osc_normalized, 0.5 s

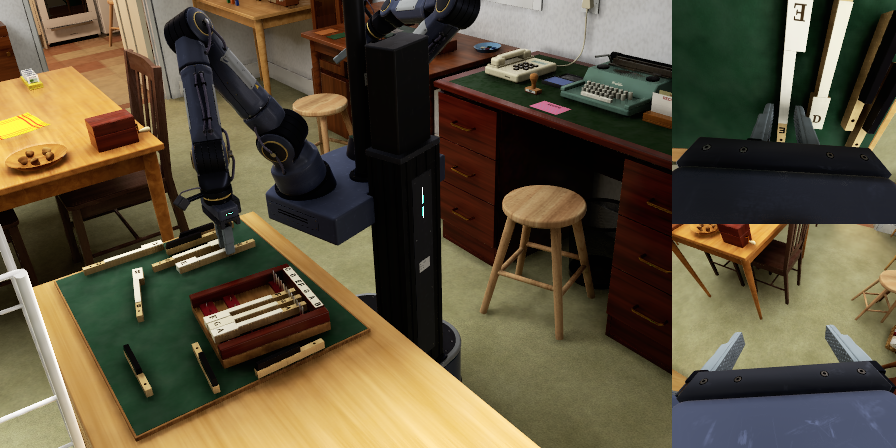R 297 -308 247, 80 14 -59, 24 -97 9, 110. L -19 481 36, 0 0 -100, 97 -26 0, 27. Base. Camera -1220 1289 844, 63 -61 -48, -73 -68 -9

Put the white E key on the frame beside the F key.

[0.000, 0.000, 0.000, 0.000, 0.000, 0.000, -1.00, 0.000, 0.001, -0.004, 0.000, 0.000, 0.000, 0.99, 0.000, 0.000, 0.000]
